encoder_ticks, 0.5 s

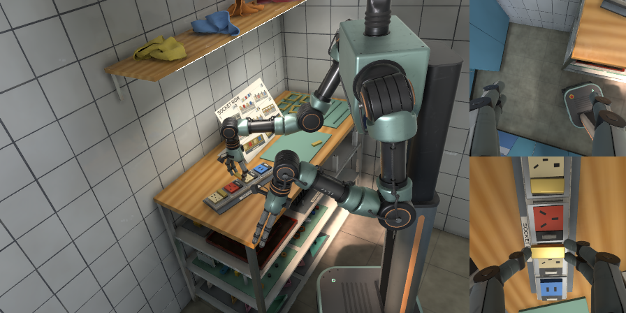R joints 24 -7 69 -6 -93 46, 546 -184 87, 0 0 -100, 72 -69 0, 49, tips 0 -34 145, 12 33 146, -12 33 146. L joints -12 5 135 5 -105 72, 385 249 216, 29 0 -96, -35 -93 -11, 126, tips 0 75 145, 12 -74 147, -12 -74 147. Torso joints 885. Base. Camera 280 1014 1011, 18 -81 -56, -98 -12 -15
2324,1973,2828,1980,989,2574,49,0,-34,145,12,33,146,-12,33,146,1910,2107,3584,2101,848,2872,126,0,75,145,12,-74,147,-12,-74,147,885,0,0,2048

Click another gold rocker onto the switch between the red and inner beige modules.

2349,1965,2788,1975,1007,2582,34,0,-26,144,12,27,145,-12,28,145,1910,2107,3584,2101,848,2872,126,0,75,145,12,-74,147,-12,-74,147,885,0,0,2048
